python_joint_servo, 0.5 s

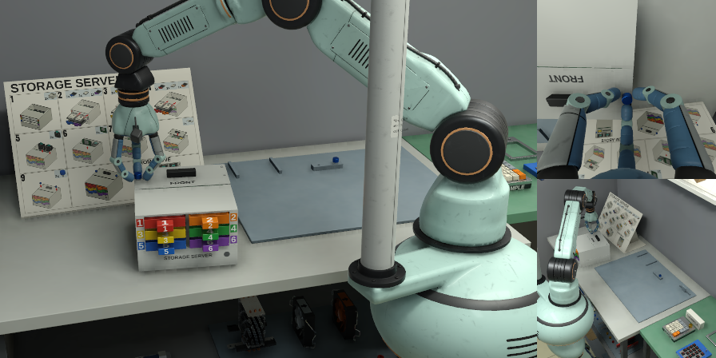R joints -44 47 68 -3 62 1, 450 439 143, 0 0 -100, 71 71 0, 21, tips 0 -18 146, 16 9 146, -16 10 147. Torso joints 317. Base. Camera -859 803 763, 81 -41 -43, -44 -90 2
arm.servo_j([-0.770, 0.824, 1.185, -0.058, 1.080, 0.010])
arm.gripper.move(0.021)
arm.move_thumb(0.000, -0.018, 0.146)
arm.move_index(0.016, 0.009, 0.146)
arm.move_middle(-0.016, 0.010, 0.147)
torso.move(0.317)
base.move(0.000, 0.000, 0.000)

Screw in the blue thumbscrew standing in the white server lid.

arm.servo_j([-0.768, 0.826, 1.181, -0.051, 1.083, -1.176])
arm.move_middle(-0.015, 0.010, 0.147)
